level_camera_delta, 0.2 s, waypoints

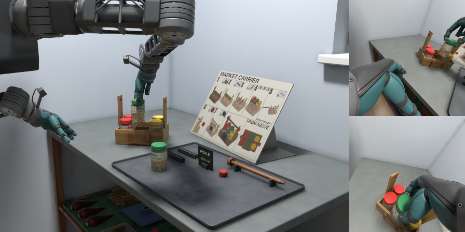R -137 298 1386, -18 98 -2, -8 1 100, 44, tips 16 17 125, 24 75 125, 6 76 125, -10 43 56. L -358 389 1220, 69 72 -3, 11 -15 -98, 96, tips 15 12 123, 21 -106 124, 4 -106 125, -13 -107 122. Base. Camera 474, 0 25 97, 100 0 0

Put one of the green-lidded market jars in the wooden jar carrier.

R503518524501510500485t501521496i499489498m500490497r500500500 L500500500 B500500500
